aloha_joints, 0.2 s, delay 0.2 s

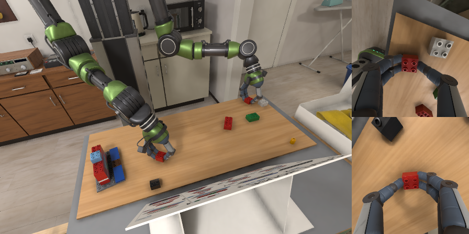R joints -39 28 54 19 -45 150, 539 180 37, 0 0 -100, -51 -86 0, 25, tips 0 -21 144, 12 22 146, -12 21 146. L joints 72 5 85 33 -65 122, 275 639 28, 0 0 -100, 93 37 0, 25, tips 0 20 144, 12 -22 146, -12 -22 146. Torso joints 771. Camera 941 230 547, -76 4 -64, 13 99 -9
[1.253, 0.083, 1.482, 0.572, -1.142, 2.136, 0.20, 0.000, 0.020, 0.144, 0.012, -0.022, 0.146, -0.012, -0.022, 0.146, -0.675, 0.480, 0.945, 0.335, -0.783, 2.619, 0.20, 0.000, -0.021, 0.144, 0.012, 0.022, 0.146, -0.012, 0.021, 0.146, 0.771]

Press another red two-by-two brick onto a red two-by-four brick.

[1.253, 0.083, 1.483, 0.572, -1.142, 2.136, 0.08, 0.000, -0.007, 0.130, 0.012, 0.003, 0.136, -0.012, 0.003, 0.136, -0.568, 0.407, 1.217, 0.464, -1.099, 2.358, 0.08, 0.000, 0.007, 0.131, 0.012, -0.002, 0.136, -0.012, -0.003, 0.136, 0.771]
